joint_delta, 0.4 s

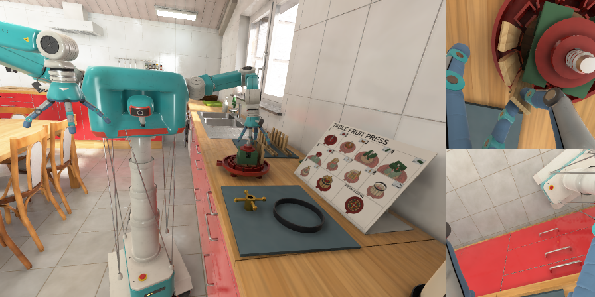R joints 105 74 -88 122 111 -82 -30, 372 -240 245, 1 0 -100, -13 99 0, 126, tips 0 -95 108, 95 0 109, 0 95 109, -93 0 110. L joints 53 106 -65 126 -92 68 -21, 340 469 132, 12 9 -99, 53 -85 -1, 2, tips 0 8 122, 76 0 121, 0 -7 123, -83 0 119. Torso joints 532. Base. Camera 1104 -154 416, -81 48 -32, 49 87 8

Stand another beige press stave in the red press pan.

Rt500500500i500500500m500500500r498500498 L491493494499487490505498t500485490i500500500m500524483r498500499 B500500500
